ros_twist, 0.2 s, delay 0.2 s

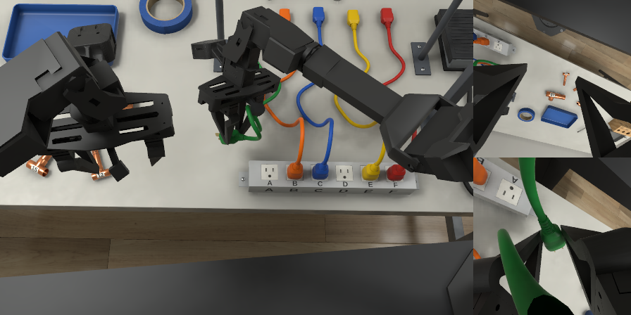R 379 -36 96, -48 21 -85, -46 76 45, 25. L 266 108 287, -3 -2 -100, -8 100 -2, 66. Camera 35 -15 840, 38 -3 -93, -8 -100 0

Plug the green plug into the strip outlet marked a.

right_twist: {linear: {x: -0.032, y: -0.031, z: 0.008}, angular: {x: -0.36, y: 0.46, z: -0.39}}
right_gripper: {position: 0.021}
left_twist: {linear: {x: 0.000, y: 0.000, z: 0.000}, angular: {x: 0.00, y: 0.00, z: 0.00}}
left_gripper: {position: 0.066}
